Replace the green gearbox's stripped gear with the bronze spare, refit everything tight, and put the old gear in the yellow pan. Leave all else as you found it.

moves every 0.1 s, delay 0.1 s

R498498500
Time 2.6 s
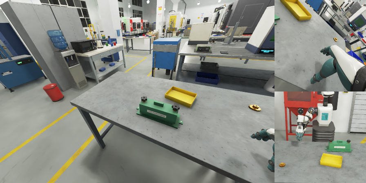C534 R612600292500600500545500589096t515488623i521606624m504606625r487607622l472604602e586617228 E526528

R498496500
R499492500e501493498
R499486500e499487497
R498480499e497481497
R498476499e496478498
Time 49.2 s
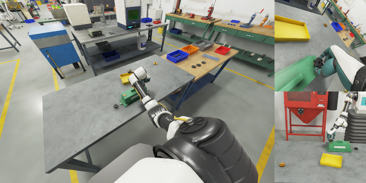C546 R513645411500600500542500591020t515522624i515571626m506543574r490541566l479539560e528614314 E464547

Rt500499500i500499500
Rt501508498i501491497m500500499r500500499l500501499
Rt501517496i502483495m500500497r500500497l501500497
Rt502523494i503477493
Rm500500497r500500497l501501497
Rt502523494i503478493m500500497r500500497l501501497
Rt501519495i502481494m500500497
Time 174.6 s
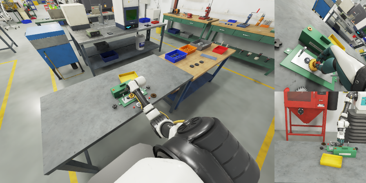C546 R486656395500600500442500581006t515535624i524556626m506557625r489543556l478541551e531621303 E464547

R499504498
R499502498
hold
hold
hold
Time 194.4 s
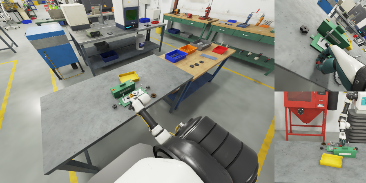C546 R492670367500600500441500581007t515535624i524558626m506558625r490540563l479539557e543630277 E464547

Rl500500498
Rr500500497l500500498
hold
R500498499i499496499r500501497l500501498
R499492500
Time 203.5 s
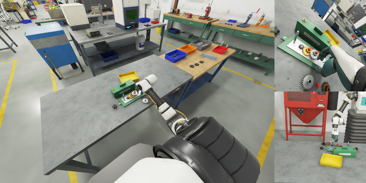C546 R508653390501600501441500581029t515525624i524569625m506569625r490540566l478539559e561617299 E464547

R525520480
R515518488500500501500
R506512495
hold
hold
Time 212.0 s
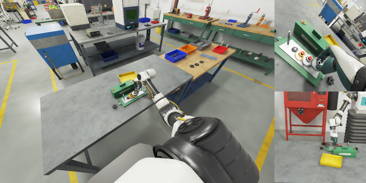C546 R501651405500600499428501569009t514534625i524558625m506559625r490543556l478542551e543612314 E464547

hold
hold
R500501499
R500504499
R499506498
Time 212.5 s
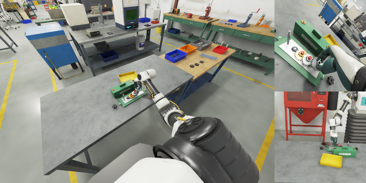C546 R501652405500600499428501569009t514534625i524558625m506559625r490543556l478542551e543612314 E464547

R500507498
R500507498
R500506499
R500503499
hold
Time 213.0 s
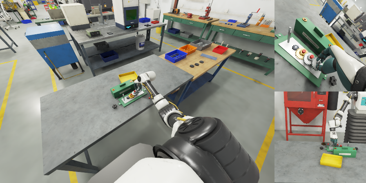C546 R501657405500600499428501569009t514534625i524558625m506559625r490543556l478542551e542613314 E464547

hold
R500499499t500506498i500498499m500497499
Rt500499500i500499500m500499500
Rt500498500i500502500m500502500
Rt500496500i500504500m500504500
Rt500492500i500509500m500509500r500499502l500499501
Ri500510500m500509500r501497503l500500503
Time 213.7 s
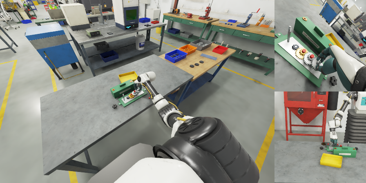C546 R501657406500600499428501569018t514530625i524562625m506563625r490542556l478542551e542613314 E464547

Ri500506500m500505500r500498506l500499503
Rt501498500r500499504l501498506
Rt501500500i500499500r500500503
Rm501500500r500500502l500500503
Rr500500502l500500502
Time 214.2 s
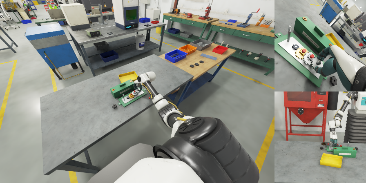C546 R501657405500600499428501569027t515525625i524568625m506568625r490540563l478540558e542613314 E464547

Rr500500502
Rr500500502
Rr500500502l501500501
Rr500500502
hold
hold
hold
R499497498
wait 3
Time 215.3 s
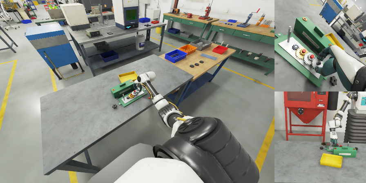C546 R501657405500600500428501569027t515525625i524568625m507568625r490540566l479539560e542613314 E464547

R500492498
R500484498
R502473498
R505467496
R514466492
R525472486
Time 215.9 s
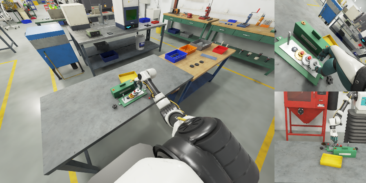C546 R503647405500600500428500569027t515525625i524568625m507568625r490540566l479539560e548611315 E464547

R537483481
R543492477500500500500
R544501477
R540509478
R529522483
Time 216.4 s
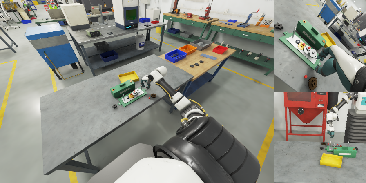C546 R521642395501600500428500569027t515525625i524568625m507568625r490540566l479539560e578601308 E464547

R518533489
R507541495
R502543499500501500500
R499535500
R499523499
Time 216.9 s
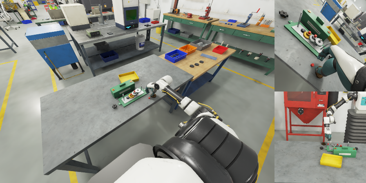C546 R528660392500600500428500570027t515525625i524568625m507568625r490540566l479539560e576606302 E464547

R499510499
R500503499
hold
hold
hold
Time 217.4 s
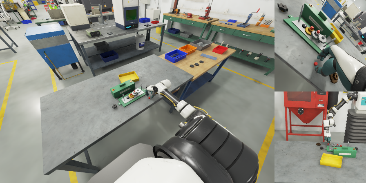C546 R528665392500600500428500570027t515525625i524568625m507568625r490540566l479539560e575608302 E464547

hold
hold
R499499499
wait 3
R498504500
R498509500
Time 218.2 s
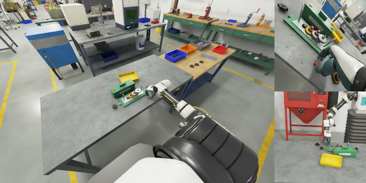C546 R528665392500600500428500570027t515525625i524568625m507568625r490540566l479539560e574608301 E464547

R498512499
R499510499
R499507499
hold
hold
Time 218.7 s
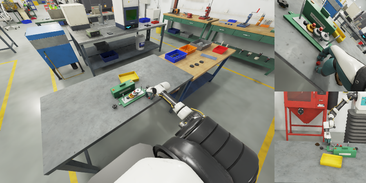C546 R528670392500600500428500570027t515525625i524568625m507568625r490540566l479539560e571611301 E464547

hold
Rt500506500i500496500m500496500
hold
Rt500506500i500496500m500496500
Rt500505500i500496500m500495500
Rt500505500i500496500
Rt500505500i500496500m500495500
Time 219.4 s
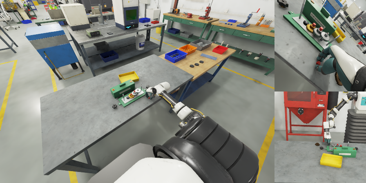C546 R528670392500600500428500570014t515533625i524562625m507562625r490540566l479539560e571611301 E464547

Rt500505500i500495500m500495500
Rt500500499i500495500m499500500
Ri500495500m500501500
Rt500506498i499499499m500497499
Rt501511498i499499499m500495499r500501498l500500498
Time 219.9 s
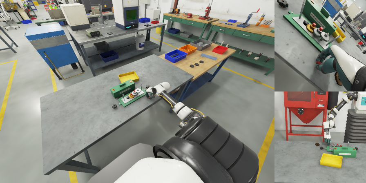C546 R528670392500600500428500570010t515534624i524557626m506561625r490540566l479539560e571611301 E464547

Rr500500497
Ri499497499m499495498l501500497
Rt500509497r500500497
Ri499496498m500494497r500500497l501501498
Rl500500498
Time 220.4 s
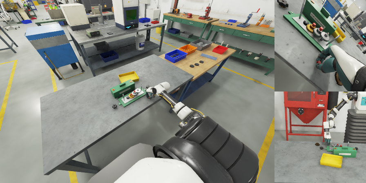C546 R528670392500600500428500570007t516537625i524558625m506560626r490540562l479539556e571611301 E464547

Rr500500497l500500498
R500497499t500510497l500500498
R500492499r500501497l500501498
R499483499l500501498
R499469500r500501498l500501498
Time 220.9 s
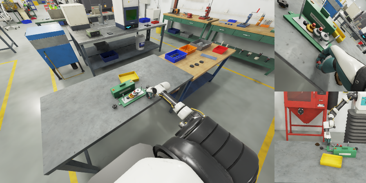C546 R528669392500600500428500570007t516537625i524558625m506560625r490540558l479540553e573610301 E464547

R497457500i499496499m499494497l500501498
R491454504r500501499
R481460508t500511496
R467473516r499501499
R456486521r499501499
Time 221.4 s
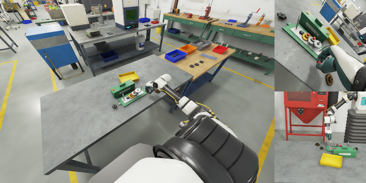C546 R523650395500600500428500570006t516537624i523558625m506559625r490542557l478542551e572606307 E464547

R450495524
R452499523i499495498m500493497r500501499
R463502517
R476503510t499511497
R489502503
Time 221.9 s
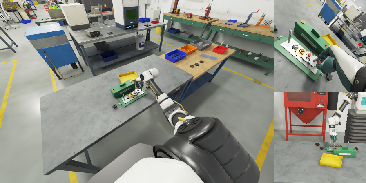C547 R503650405500600499428501570006t516537624i523558625m506559625r490543556l478542551e545612314 E464547

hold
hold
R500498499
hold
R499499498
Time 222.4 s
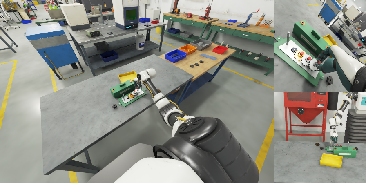C546 R501650406500600500428500570006t515537625i523557625m506559625r490543556l478542551e543612315 E464547

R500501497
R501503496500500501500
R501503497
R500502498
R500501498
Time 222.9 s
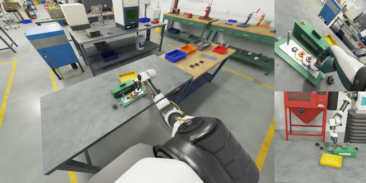C546 R501652405499600500428500570006t515537625i523557625m506559625r490543556l478542551e544613314 E464547

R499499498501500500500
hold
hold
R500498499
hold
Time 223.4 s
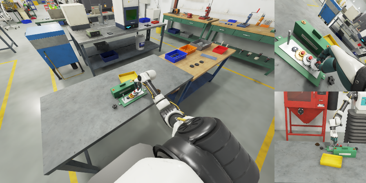C546 R501652405499600501428499570006t515537625i523557625m506559625r490543556l478542551e544613313 E464547

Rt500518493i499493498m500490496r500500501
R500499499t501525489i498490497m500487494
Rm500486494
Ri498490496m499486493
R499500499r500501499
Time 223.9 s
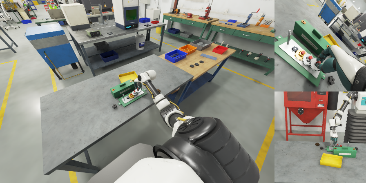C546 R501652405499600501428499570005t515538624i523557625m506560626r490543557l478542551e544613314 E464547

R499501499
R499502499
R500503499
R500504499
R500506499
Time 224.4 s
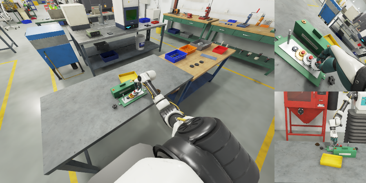C546 R501653405499600501428499570004t515538624i523557625m504558625r490543556l478542551e544613314 E464547

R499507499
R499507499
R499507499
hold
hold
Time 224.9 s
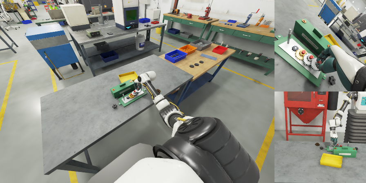C546 R501654406499600502428498570004t515538624i523556624m505557624r490543556l478542551e543613314 E464547

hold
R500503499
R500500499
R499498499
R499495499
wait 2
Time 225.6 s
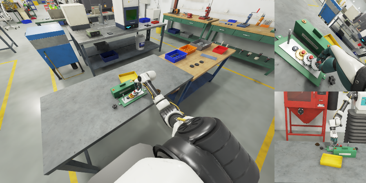C546 R501653405499600501428499570004t515538624i523556625m504558625r490543556l478542551e544613313 E464547

Rt500524490
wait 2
Rt500512495i499495498m501493497
Rt500500499i500499500m500499500
Rt500498500i500502500m500502500
R500497499t500497500i500504500m499504500
Rt500492500i500509500m500508500r500499502l500499501
Rt500491500i500510500m501508500r500498506l501497503
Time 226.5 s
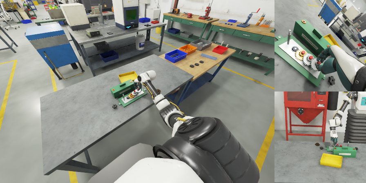C546 R501653405499600501428499570013t515533624i523561625m504563625r490543556l478541551e544613313 E464547

Rt500494500i500505501m502503500r500499504l501498505
Rr500497504
Rr500498504l500500502
Rr500499505l500501503
Rt500501500
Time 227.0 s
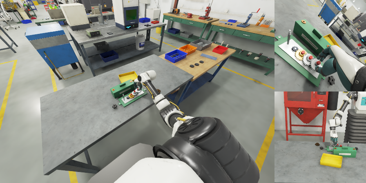C546 R501653405499600501428499570024t515527624i523566626m506566625r490540564l479539556e544613313 E464547

Rr500500502l500500503
Rr500500501
Rt500498500i500503500m500503500
Rt500497500
Ri500502500
hold
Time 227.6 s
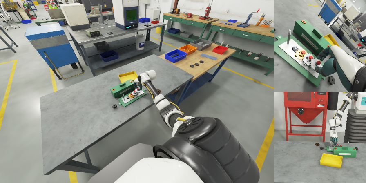C546 R501653405499600501428499570028t515525624i523568626m506569625r490540566l478539559e544613313 E464547

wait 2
R499491499
R498484499
R494475501500501500500
R486473503500503500500
R471476507500505500500
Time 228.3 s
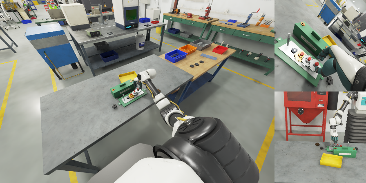C546 R500647406499600501429499570028t515525624i523568626m506569625r490540566l478539559e542612315 E464547

R457485510500506500500
R449492513500507499500
R448497514500507499500
R448498514500506500500
R452499513500506500500
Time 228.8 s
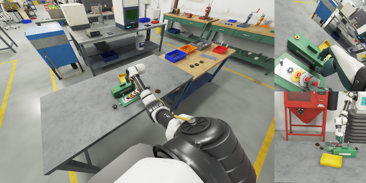C546 R479642412500600500437500578028t515525624i523568626m506569625r490540566l478539559e517606320 E464547

R463500509501505500500
R476501505501503499500
R489501502
R496499500501501500500
hold
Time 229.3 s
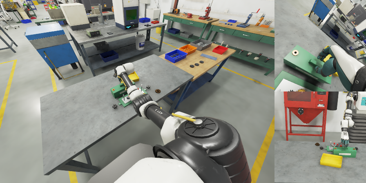C546 R465643416500600500441500581028t515525624i523568626m506569625r490540566l478539559e506600322 E464547

hold
hold
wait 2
Rt500496501i500506501m500502501r500500501
Rt500485502i500518502m500511502r500498512l501498505
Rt500474501i498526501m499524502r498512541l501500526
